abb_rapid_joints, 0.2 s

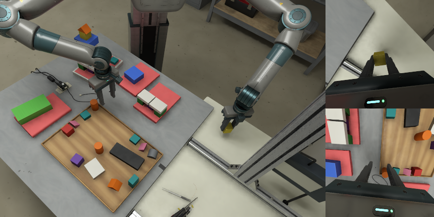R joints 70 60 -101 129 -117 75 40, 417 -291 122, 0 0 -100, 57 -82 0, 55. L joints 86 35 -124 86 -92 53 -130, 631 271 67, 1 0 -100, 5 100 0, 38. Torso joints 817. Base. Camera 1087 -263 1015, -53 21 -82, 21 97 11
T_ROB_R: MoveAbsJ [69.8,59.6,-101.0,129.4,-117.0,75.2,39.7], vmax, fine, tool0;
T_ROB_R: g_MoveTo 54.7;
T_ROB_L: MoveAbsJ [86.1,35.1,-124.2,85.8,-91.6,53.3,-130.4], vmax, fine, tool0;
T_ROB_L: g_MoveTo 37.7;
Set_torso [816.8];
Set_base [0.0,0.0,0.0];

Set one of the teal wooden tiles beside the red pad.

T_ROB_R: MoveAbsJ [69.5,67.0,-101.0,124.9,-115.1,71.3,29.9], vmax, fine, tool0;
T_ROB_L: g_MoveTo 0.0;
Set_base [0.1,0.0,0.0];
